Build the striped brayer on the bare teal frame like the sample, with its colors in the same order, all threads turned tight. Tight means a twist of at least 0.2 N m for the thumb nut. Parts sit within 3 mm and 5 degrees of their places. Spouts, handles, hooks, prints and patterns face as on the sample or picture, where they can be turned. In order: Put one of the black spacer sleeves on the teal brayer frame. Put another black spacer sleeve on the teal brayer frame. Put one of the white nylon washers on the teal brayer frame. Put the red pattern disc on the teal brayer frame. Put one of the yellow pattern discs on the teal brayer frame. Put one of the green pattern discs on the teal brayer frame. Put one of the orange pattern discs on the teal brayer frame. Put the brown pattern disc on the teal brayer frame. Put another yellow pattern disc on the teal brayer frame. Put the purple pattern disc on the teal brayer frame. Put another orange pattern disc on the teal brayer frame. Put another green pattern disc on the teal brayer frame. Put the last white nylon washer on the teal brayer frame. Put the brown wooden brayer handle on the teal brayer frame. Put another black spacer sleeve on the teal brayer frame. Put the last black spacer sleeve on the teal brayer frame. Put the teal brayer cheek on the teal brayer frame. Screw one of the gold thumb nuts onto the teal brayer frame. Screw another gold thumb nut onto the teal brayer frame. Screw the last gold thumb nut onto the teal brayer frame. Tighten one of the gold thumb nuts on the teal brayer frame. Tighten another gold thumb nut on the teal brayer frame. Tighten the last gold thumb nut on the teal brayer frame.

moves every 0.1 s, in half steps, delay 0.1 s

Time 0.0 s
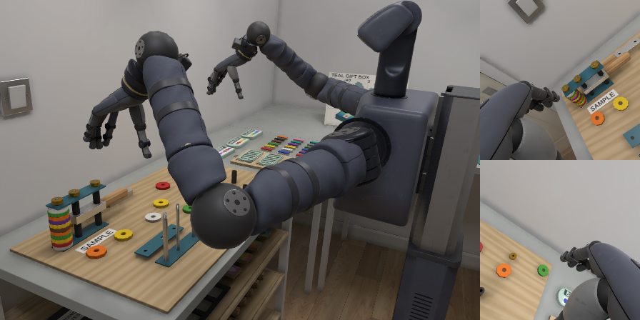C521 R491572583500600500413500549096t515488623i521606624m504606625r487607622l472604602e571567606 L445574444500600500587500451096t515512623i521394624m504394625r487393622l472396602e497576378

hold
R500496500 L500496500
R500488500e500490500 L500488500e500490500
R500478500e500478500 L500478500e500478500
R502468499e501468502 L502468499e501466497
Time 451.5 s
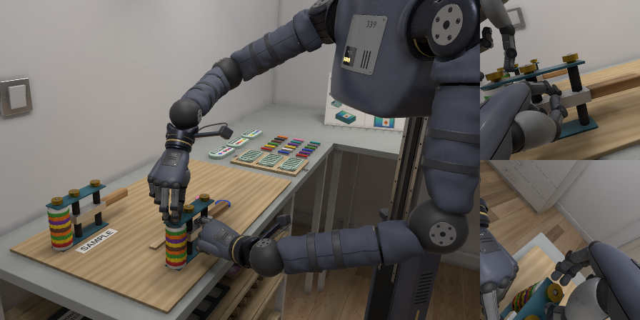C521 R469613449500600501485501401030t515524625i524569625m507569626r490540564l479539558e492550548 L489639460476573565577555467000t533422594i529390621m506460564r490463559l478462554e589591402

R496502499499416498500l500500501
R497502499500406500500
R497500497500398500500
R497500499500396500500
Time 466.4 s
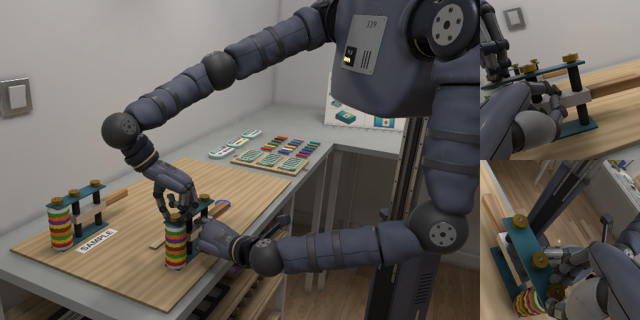C521 R469614449499600501600501502018t515530624i524562625m506564625r490540564l479539557e488543504 L489639460476572565577555467000t533422594i529390622m506460564r490463559l478462554e589591402

R496502499498604501500t501511497m500491497l501500498
R496500499498604501500r500500497l500500498
R494500500498604501500t500511497l500500498e510512607
R494502500498600501500r500501497l500500498
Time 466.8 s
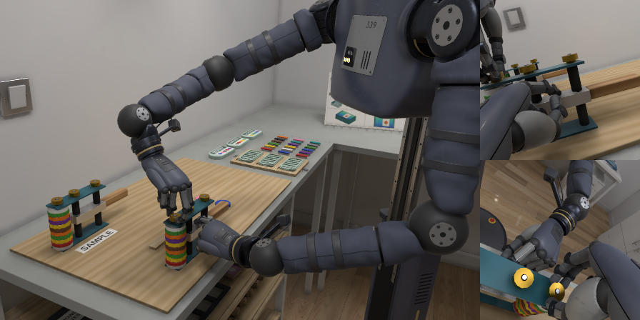C521 R469614449500600501574501433018t516531624i524562625m506564625r490540561l479540555e487548528 L489639460476573565577555467000t533422594i528390621m506460564r490463559l478462554e589591402

R494502500498594501500 Li494526505
R496502499498588501500r500501498l500501498e517508562
R496502499500584500500e533536546
R494500500500586500500e547558530
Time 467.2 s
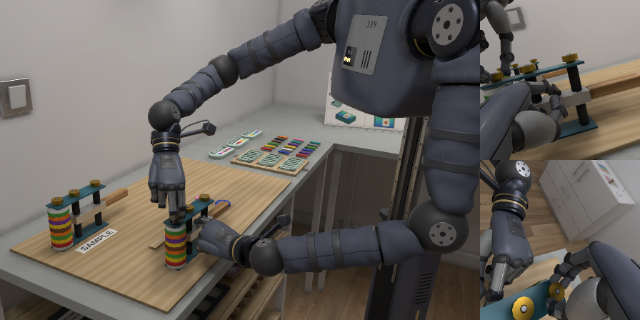C521 R469614449500600500522500402018t516531624i524563625m506564626r490541558l479540553e490549545 L489639460476573565577554467000t533422594i528390621m506460564r490463559l478462554e589591402

R494500500500590500500t499507498i499497499m500493497r499501499l500501499
R494502500500592500500
R494502500501594502500r500501499
R494500500501600502500r500501499 Li494526506
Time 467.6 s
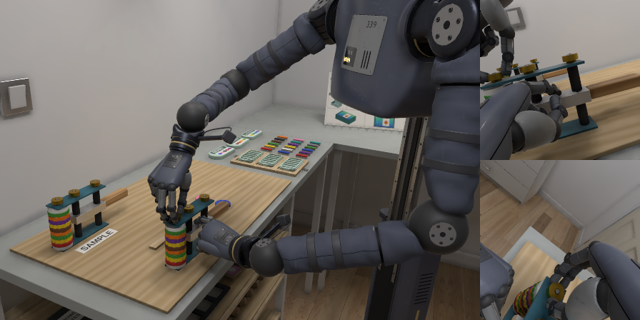C521 R469614449501600500452501412018t515530624i524563625m507564625r490542556l478542551e499561548 L489639460476573565577554467000t533422594i529390621m506460564r490463559l478462554e589591402

R492500501501604502500
R494500502501604502500
R496500501501596502500
R497502499500578500500t503510498i499496499m499497499
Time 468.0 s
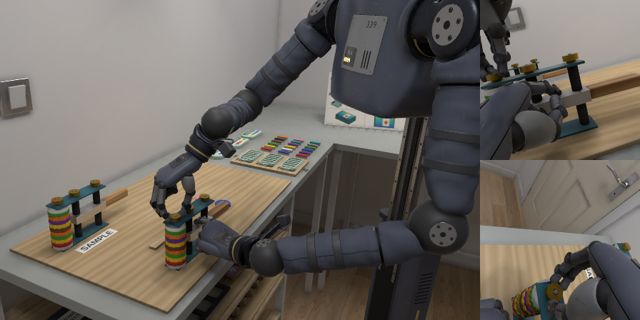C521 R469614450500600500406500467018t513529624i523563625m507561624r490543556l478542551e509574537 L489639460476573565577554467000t533422594i529390621m506460564r490463559l478462554e589591402

R497502497500552500500t505512498i499495499
R499500496500524500500t507513497m500496499
Ri499494499
Rt508512497i499493498
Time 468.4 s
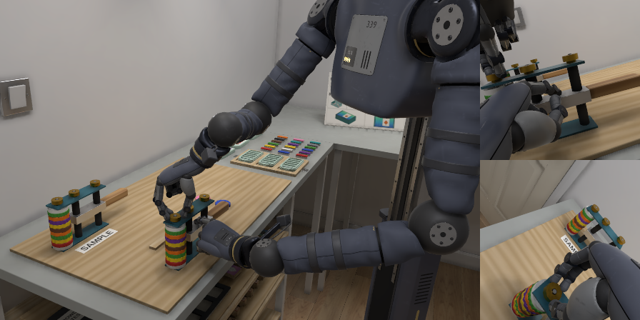C521 R469614450500600499400500507016t510530624i523563625m506560624r490543556l478542551e513578526 L489639460476573565577555467000t533422594i529390621m506460564r490463559l478462554e589591402

R496502495t509512497
Rt505507499i499496499m500498499 Li493526505
Rt500501500i499500500m499500500
Rt500499500i500502500m500502500
Rt500498500i500503500m500503500
Rt501497500i500504500m501504500
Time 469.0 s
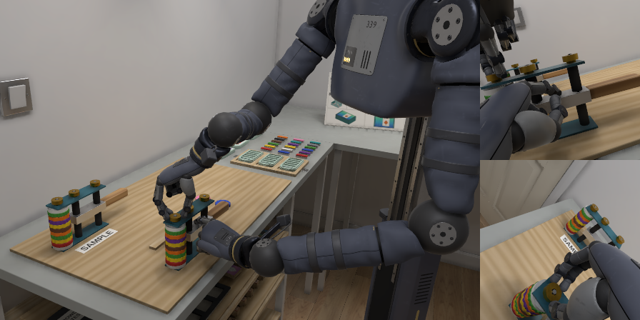C521 R469614450500600500400500508019t510529624i524564625m506561624r490543556l478542551e513578526 L489639460476573565577555467000t533422594i529390621m506460564r490463559l478462554e589591402

Rt502496500i500504500m500507500r500499502l500499501
Rt504496500m500507501r500499504l500499504
Rt504498500l500499503
Ri500501500r500499506l501499505 Li494526504
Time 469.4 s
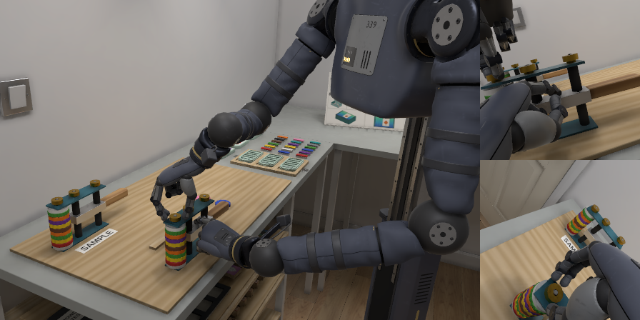C521 R469614449500600500400500508028t512525624i524568625m506568625r490542558l478541552e513578526 L489639460476573565577555467000t533422594i529390621m506460564r490463559l478462554e589591402

hold
Rr500500503l500500503
Rr500500502l500500502
Rr500500502 Li493527505
Rt501500500
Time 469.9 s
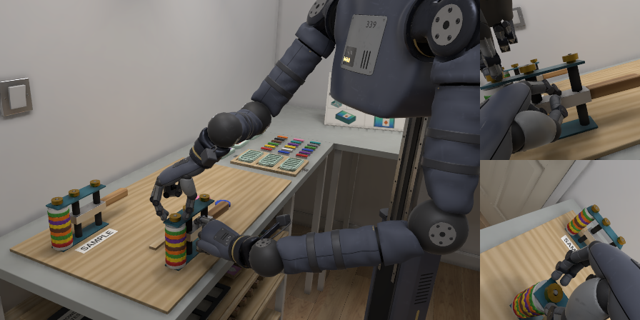C521 R469614449500600500400500507030t514524624i524569625m506570625r490541564l478540558e513578526 L489639460476573565577554467000t533422594i529391621m506460564r490463559l478462554e589591402

Rr500499501l501500501
Rt501502500i500499500m500499500l501499501
R499500498t501506499i500497499m500497499r500500499l500500499
R501500496t500502500i500499500m500499500r500500501l500499500
R501500496500498500500t500499500i500501500r500500501l500500501
R497500499500490500500r500500501
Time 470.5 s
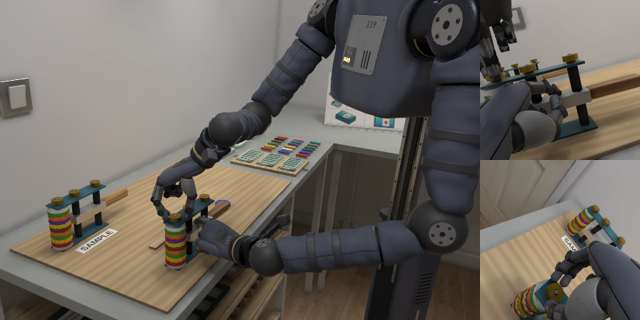C521 R469614449500600500400500507026t515527624i524568625m506568625r490540566l479539559e513578525 L489639460476573565577554467000t533422594i529391621m506460564r490463559l478462554e589591402

R498498501500474500500m500501500e484490527
R496496501502452499500
R496498501502426499500 Li493527506
R496500501500408500500
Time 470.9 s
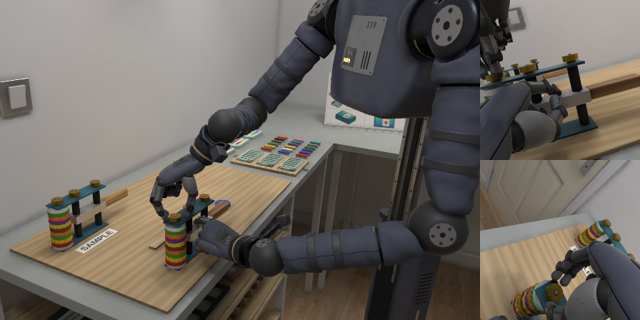C521 R469613449500600500401500488029t515525624i524569625m506569625r490540566l479539560e511576530 L489639460476573565577554467000t533422594i529391621m506460564r490463559l478462554e589591402

R498502501499400498500e460448578
R498502501499398498500
R496500501497398499500 L504526499
R496502499497402499500 Li494527505
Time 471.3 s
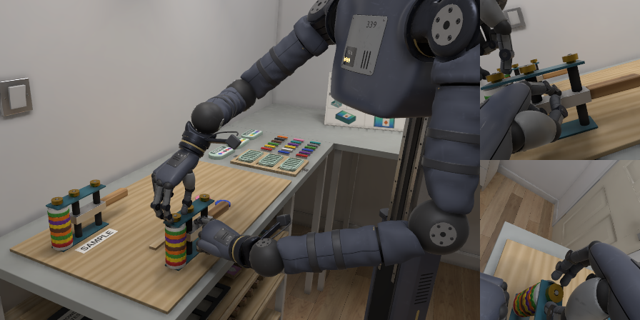C521 R470613449500600501439501421029t515525624i524569625m506569625r490540566l479539560e503566545 L489639460476573565577555467000t533422594i529390622m506460564r490463559l478462554e589591402

R494500500497410499500
R494500500499420498500
R496500499499450498500
hold
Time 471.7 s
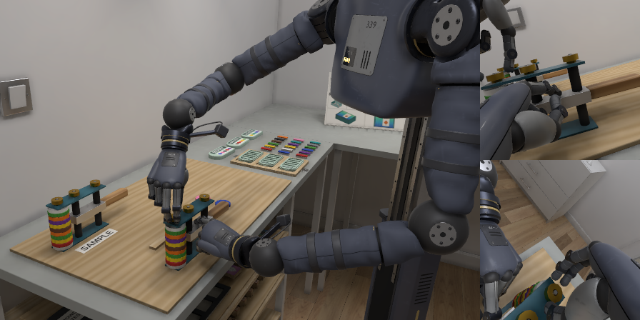C521 R469613449500600500496500400029t515525624i524569625m506569625r490540566l479539560e494555547 L489639460476573565577555467000t533422594i529391622m506460564r490463559l478462554e589591402

Li493526505
hold
R498502501500500500500t500503500i500497500m500496500
R496506501i500496500m500495500
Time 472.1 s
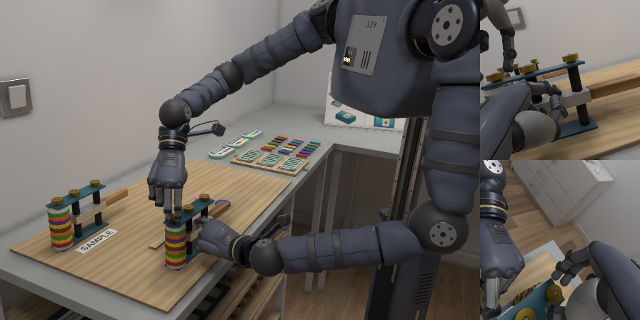C521 R469613449500600500499500400029t515525624i524569625m506569625r490540566l479539560e493554547 L489639460476573565577555467000t533422594i529390622m506460564r490463559l478462554e589591402

R497510503t500503500m500495500
Rt500503500i500496500m500495500
Ri500496500m500499500
R496504501t500498501 Li494526504
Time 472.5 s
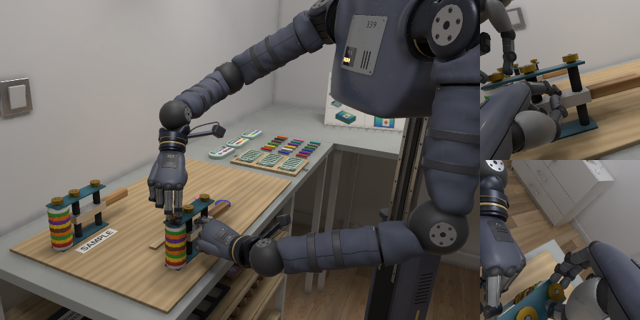C521 R469614449500600500499500400021t515529624i524564625m506564626r490540566l479539560e494554547 L489639460476573565577555467000t533422594i529390622m506460564r490463559l478462554e589591402

R496504501500502500500t500499500i500501500m500499499
Rt501513496i499494498m500492497r500500498l500500499
Rt502528490i498488496m499486494r500500497l501500497 Li493525505
R498502501500504500500t504535484i497482493m499481491r500500497
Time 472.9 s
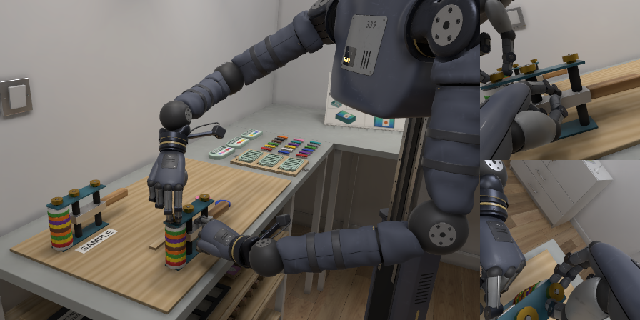C521 R469614449500600500498500400018t516530624i524562625m507564625r490540565l478539559e494554547 L489639460476573565577554467000t533422594i529391621m506460564r490463559l478462554e589591402

R498502501500508500500t503530487i498485494m499483492r500500497l501501497
R496500499500518500500t501523491i498489496m499486494r500500497
R496500499499530498500r500500497l500500498
R496502501499536498500r500500497l500500498
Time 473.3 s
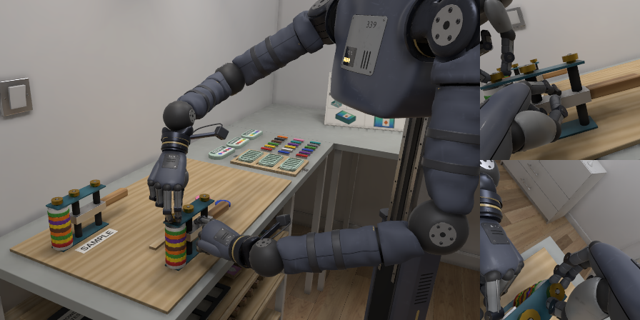C521 R469614449500600500489500401016t515531624i524561624m506563625r490540561l479540556e494555548 L489639460476573565577554467000t533422594i529390621m506460564r490463559l478462554e589591402

R496502501500536500500t504527489i498488496m499484493l500500498
R496502501502536499500t506530487i498486495m499481492r500501497l500501498
R494502500500538500500t507533485i498485494m499479490l500501498 Li494526505
R494502502500538500500t508533485l500501498
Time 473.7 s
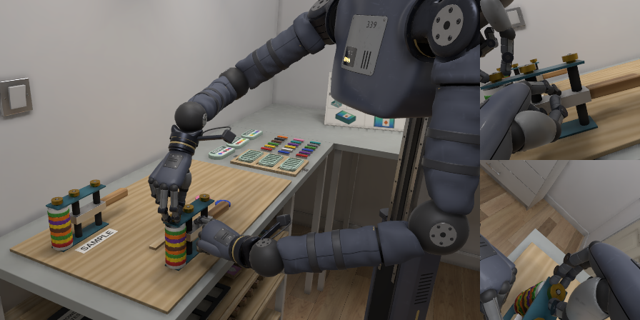C521 R470614449500600500463500407016t512532623i524560624m506564625r490540558l479541553e497558549 L489639460476573565577554467000t533422594i529390621m506460564r490463559l478462554e589591402

R496500501500536500500r499501499
R494500502500538500500t510533485i496487495l500501499
R494500502500538500500 Li494526506
R496500501500538500500r500501499e512518485
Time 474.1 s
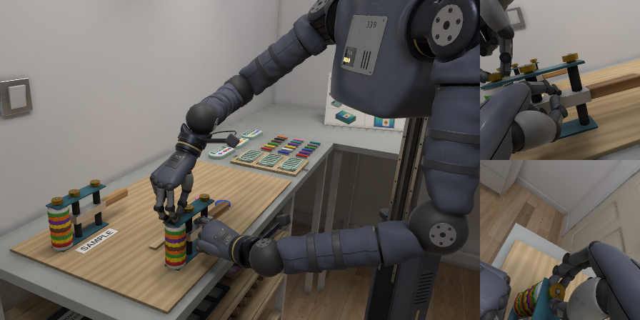C521 R469614449500600499440499420015t511532623i525560624m507564625r490541557l478542551e501563548 L489639460476573565577554467000t533422594i529390621m506460564r490463559l478462554e589591402

R496500501502534499500
R494500502502522499500t513533485i496485494r500502499
hold
Rt515533484m498478489
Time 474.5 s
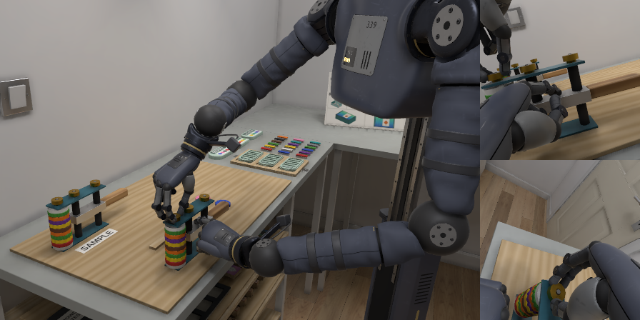C521 R470614449500600500426500433015t509532623i524560624m507564625r490543556l478542551e503567545 L489639460476573565577554467000t533422594i529390621m506460564r490463559l478462554e589591402

R495500504500502500500 Li493526505
hold
hold
R496502501500500500500t515533484 Li493526505
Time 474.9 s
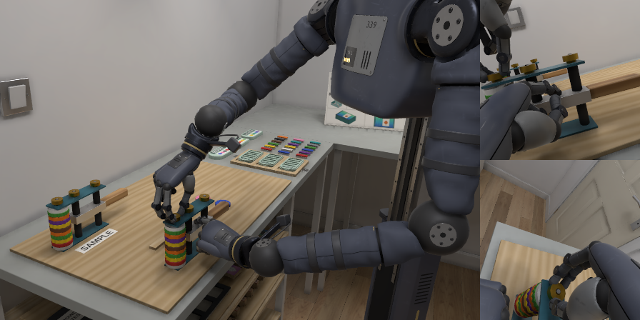C521 R470614449500600499425499433015t511532623i524560625m506564625r490543556l478542551e504567545 L489639460476573565577554467000t533422594i529390621m506460564r490463559l478462554e589591402

hold
hold
hold
R496502501500500500500
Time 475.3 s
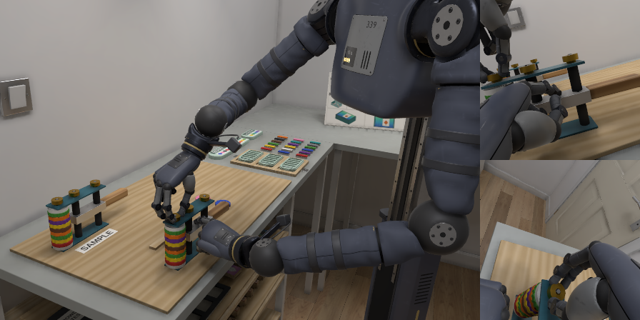C521 R469614449499600499426499433015t513532623i524560625m506564625r490543556l478542551e504567545 L489639460476573565577554467000t533422594i529390621m506460564r490463559l478462554e589591402

hold
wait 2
Rt513532486m499480490
Rt507516495i498493498m500490496 Li494526504
Rt499500500i500501500m501500500
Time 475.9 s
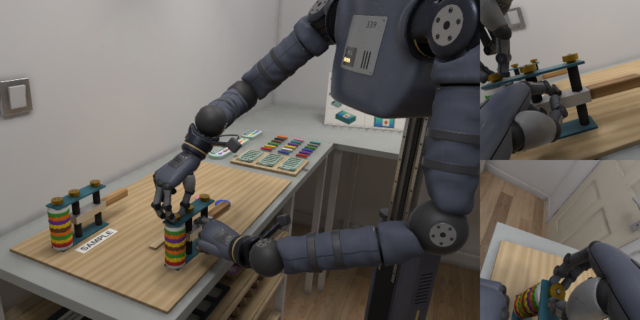C521 R470614449499600499426499433015t514532623i524560625m503563625r490543556l478542551e504567546 L489639460476573565577554467000t533422594i529390621m506460564r490463559l478462554e589591402

Rt499498500i500502500m501502500
Rt500498500i500503500m501503500
Rt500497500i500503500m501504500 Li494526505
Rt501494500i499505500m501505500r500498502l500499502 Li494527505
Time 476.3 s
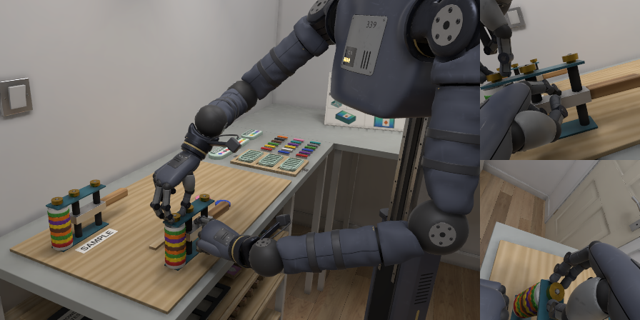C521 R469614449499600499426499433021t514529624i524564625m505566625r490543556l478542551e504567546 L489639460476573565577554467000t533422594i529390621m506460564r490463559l478462554e589591402

R499502498t501495500i499505500m501503500r500499504l500499503
Rt501497500r500498507l501498505
Ri500501500l500499503 Li493527505
Rr500500503
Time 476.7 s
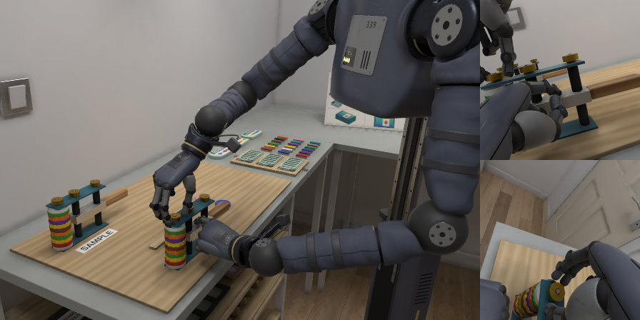C521 R469614449499600499426499433031t514524624i524570625m506570625r490541561l478540555e504567545 L489639460476573565577554467000t533422594i529391621m506460564r490463559l478462554e589591402

Rr500500502l500500502
Rr500500502
hold
Rr500500502l501500501
Rt501499501m500499500r500499502l501499502
R496498501502492499500t501502500i500499500m500498499r500499501 Li493527506
R496496501502476499500t501508498i499496499m500495498r500500498l500500499
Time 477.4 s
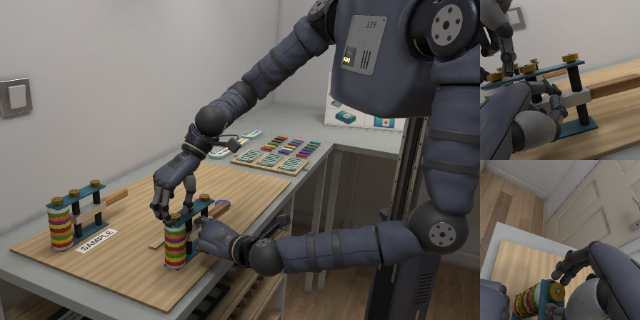C521 R469614449499600499426499433031t515523624i524569625m506569625r490541566l479540559e504567545 L489639460476573565577554467000t533422594i529391621m506460564r490463559l478462554e589591402

R496496501502450499500t500504500i500499500m500498500r500500499l501500500
R496500501501424497500t500499501m500502501r500500501l500500501
R496502501501414497500r500500501
R496500501499414498500i500501500 Li494527505
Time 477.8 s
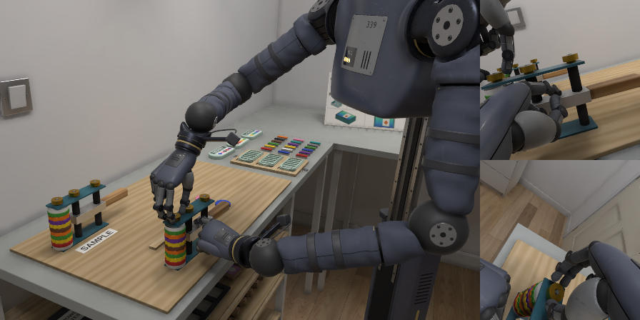C521 R470614449500600501452501412025t515527624i523568625m506568625r490540566l479539559e499560548 L489639460476573565577554467000t533422594i529390622m506460564r490463559l478462554e589591402

R496500499497428499500e464454489
R494500500497460499500
R496500499
Li493526505
